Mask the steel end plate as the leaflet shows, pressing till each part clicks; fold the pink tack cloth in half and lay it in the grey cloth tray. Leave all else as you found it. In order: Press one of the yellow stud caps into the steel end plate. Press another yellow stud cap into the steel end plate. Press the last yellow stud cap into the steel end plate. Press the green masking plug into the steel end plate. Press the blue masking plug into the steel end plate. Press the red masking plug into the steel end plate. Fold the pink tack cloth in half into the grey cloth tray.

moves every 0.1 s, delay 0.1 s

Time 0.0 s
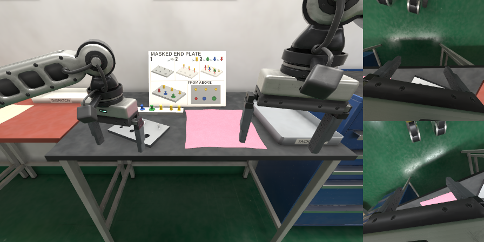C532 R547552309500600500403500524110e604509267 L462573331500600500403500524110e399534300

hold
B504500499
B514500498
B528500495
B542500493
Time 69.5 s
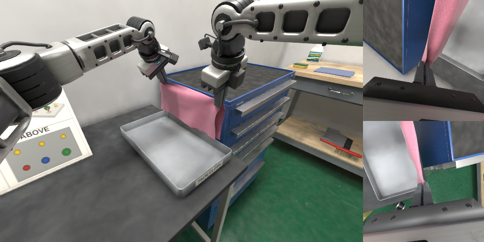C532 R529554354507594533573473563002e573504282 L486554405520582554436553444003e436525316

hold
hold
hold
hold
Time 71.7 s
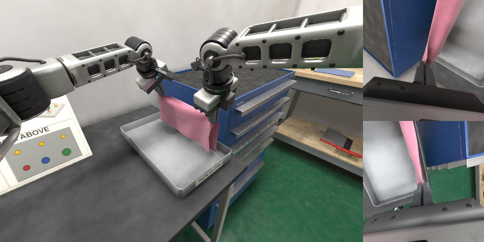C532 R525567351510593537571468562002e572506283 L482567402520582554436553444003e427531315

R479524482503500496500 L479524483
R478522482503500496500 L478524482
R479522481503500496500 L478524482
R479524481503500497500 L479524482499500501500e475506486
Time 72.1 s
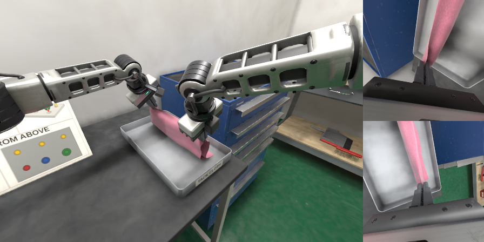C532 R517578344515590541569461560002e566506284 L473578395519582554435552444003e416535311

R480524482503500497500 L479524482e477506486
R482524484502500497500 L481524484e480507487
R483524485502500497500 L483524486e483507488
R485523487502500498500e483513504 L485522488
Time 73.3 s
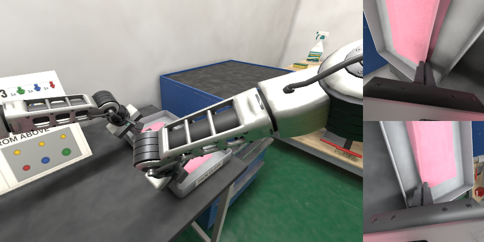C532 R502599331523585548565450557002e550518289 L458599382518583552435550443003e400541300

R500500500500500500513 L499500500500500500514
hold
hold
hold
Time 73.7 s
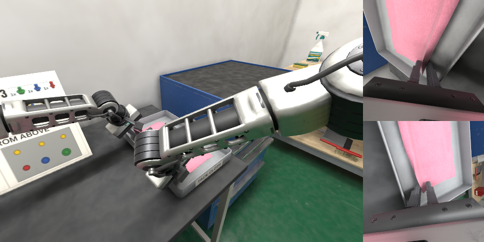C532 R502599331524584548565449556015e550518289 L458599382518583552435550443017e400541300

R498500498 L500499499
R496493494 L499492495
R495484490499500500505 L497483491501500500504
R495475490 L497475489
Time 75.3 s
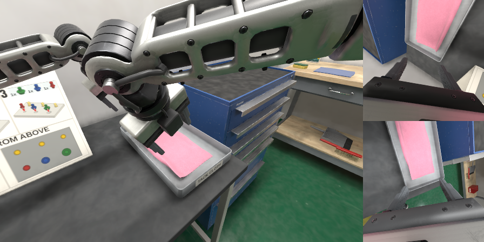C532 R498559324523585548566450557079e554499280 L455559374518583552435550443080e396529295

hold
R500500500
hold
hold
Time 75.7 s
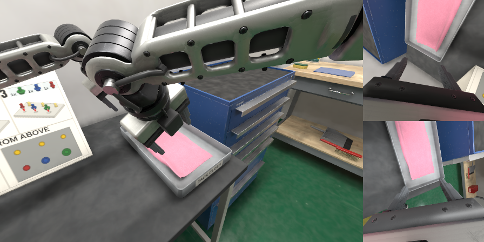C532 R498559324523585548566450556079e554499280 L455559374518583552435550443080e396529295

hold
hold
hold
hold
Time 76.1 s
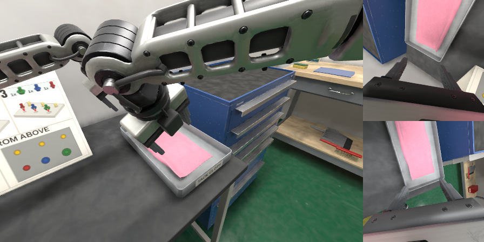C532 R498559324523585548566450556079e554499280 L455559374518583552435550443080e396529295

done
